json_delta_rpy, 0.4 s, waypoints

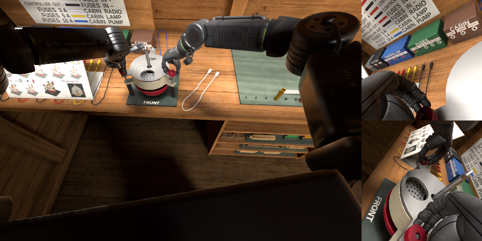R 612 -48 987, 0 0 -100, 51 86 0, 25, tips 13 20 105, 20 58 106, 5 57 106, -8 34 55, -18 33 50. L 653 151 987, 0 0 -100, -87 -49 0, 25, tips 12 -18 105, 20 -55 106, 5 -56 106, -8 -34 55, -17 -33 50. Base. Camera 122 -11 1445, 49 -7 -87, -15 -99 0

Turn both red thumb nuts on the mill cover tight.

{"right": {"position": {"x": -1.1, "y": 0.3, "z": -0.1}, "rotation": {"roll": 0.1, "pitch": 0.1, "yaw": -36.9}, "grip": 0.07, "thumb": {"thumb_x": 0.8, "thumb_y": 18.1, "thumb_z": -5.7}, "index": {"index_x": -1.0, "index_y": -9.2, "index_z": -3.1}, "middle": {"middle_x": 0.0, "middle_y": -6.1, "middle_z": -2.6}, "ring": {"ring_x": 0.0, "ring_y": 0.0, "ring_z": -3.3}, "little": {"little_x": 0.5, "little_y": 0.0, "little_z": -2.0}}, "left": {"position": {"x": -0.8, "y": 0.4, "z": -0.4}, "rotation": {"roll": -0.4, "pitch": 0.5, "yaw": -46.5}, "grip": 0.10, "thumb": {"thumb_x": 1.1, "thumb_y": -15.7, "thumb_z": -3.6}, "index": {"index_x": -1.1, "index_y": 7.1, "index_z": -1.9}, "middle": {"middle_x": 0.0, "middle_y": 7.2, "middle_z": -2.5}, "ring": {"ring_x": 0.0, "ring_y": 0.0, "ring_z": -2.0}, "little": {"little_x": 0.0, "little_y": 0.0, "little_z": -2.0}}, "base": {"forward": -0.1, "left": -0.1, "turn_left": 0.0}}
